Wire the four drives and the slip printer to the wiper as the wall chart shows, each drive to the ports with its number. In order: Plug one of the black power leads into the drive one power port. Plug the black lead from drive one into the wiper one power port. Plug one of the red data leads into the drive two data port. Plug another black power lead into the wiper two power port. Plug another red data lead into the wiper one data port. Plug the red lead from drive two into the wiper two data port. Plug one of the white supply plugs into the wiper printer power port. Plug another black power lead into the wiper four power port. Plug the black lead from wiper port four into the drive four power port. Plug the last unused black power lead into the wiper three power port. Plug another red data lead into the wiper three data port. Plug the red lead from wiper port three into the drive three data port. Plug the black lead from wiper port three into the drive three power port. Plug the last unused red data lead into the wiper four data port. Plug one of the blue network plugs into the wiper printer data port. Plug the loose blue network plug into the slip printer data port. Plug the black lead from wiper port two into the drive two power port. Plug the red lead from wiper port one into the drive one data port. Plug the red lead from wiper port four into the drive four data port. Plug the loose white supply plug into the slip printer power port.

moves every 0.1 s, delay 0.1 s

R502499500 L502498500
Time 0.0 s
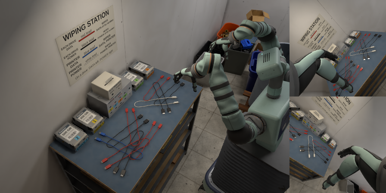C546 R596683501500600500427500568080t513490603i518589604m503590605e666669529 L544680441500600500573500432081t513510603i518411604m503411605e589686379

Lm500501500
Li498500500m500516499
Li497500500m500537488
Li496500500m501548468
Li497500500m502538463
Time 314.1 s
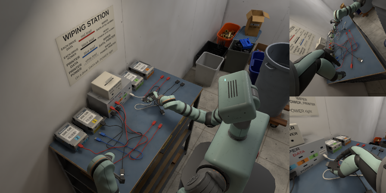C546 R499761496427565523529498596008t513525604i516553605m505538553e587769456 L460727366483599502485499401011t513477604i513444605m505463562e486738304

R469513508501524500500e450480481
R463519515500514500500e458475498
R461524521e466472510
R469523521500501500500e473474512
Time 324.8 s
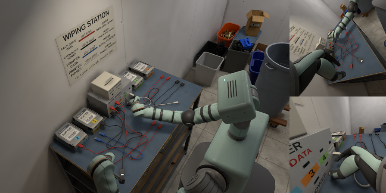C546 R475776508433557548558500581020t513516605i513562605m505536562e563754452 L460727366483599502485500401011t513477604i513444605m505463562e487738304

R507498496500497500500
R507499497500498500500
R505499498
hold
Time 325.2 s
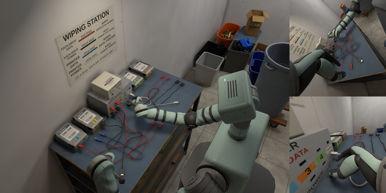C546 R477776506432557546556500583020t513516605i513562605m505536562e566758451 L460727366483599502485500401011t513477604i513444605m505463562e487738304

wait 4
R501498500
hold
hold
R501498501t500505500i499498500
Rt500510500i499492500
R501498502t500513500i500489500
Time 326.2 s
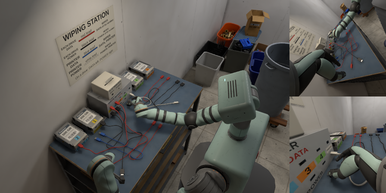C546 R476776506432557546556500583018t513518605i513562605m505536562e565757451 L460727366483599502485500401011t513477604i513444605m505463562e486738304

R501498502t500506500i501489500
R501498501t500505500i500495500
R501498501t500502499
R501498502t501507498i501495498m500500499
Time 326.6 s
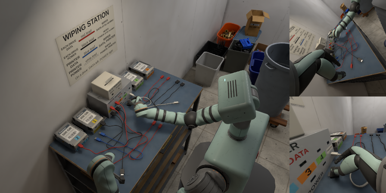C546 R476776507432557546556500583004t513527605i513551605m505536562e565757452 L460727366483599502485500401011t513477604i513444605m505463562e486738304

Rt500502500i500498500m500501500
R500498501500501500500t500504499i501495499m500500499
R499499501500502500500t500508497i501492497m500500498
R498499501500503500500t500498500i500501500m500500501
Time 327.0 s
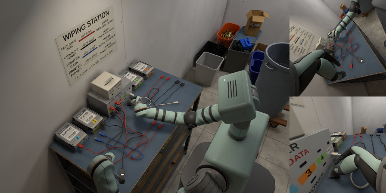C546 R476776508433557547557500582000t513533603i514546604m505537561e564756452 L460727366483599502485500401011t513477604i513444605m505463562e486738304

R497498501500504501500i499503501m500500501
R497499502500503500500
R497498503500503500500
R498498503
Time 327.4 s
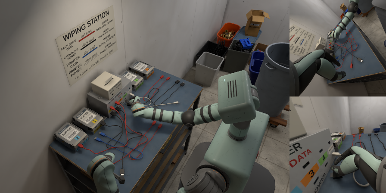C546 R474776509435556551561500579001t513530604i513549605m505537562e560752451 L460727366483599502485500401011t513477604i513444605m505463562e486738304

R499498502500502500500
hold
R501498500
hold
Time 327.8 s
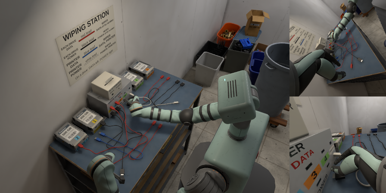C546 R473776509436556552563500578001t513529604i513549605m505537562e558750451 L460727366483599502485500401011t513477604i513444605m505463562e487738304

hold
R508486497498493499500t500494500i500507500
R516475494497486497500t500488500i500513500
R528478493497479495500t500488500i500513500e540531510
R536487492497475493500e548530515
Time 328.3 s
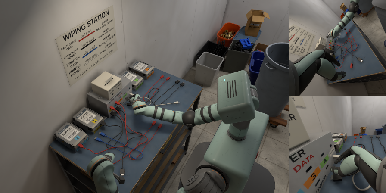C546 R479769506430561537547500588015t513520604i513559605m505537562e569760453 L460727366483599502485500401011t513477604i513444605m505463562e486738304

R531500492498478494500e543520518
R521510494499484496500e534510520
R511509497499491498500
hold
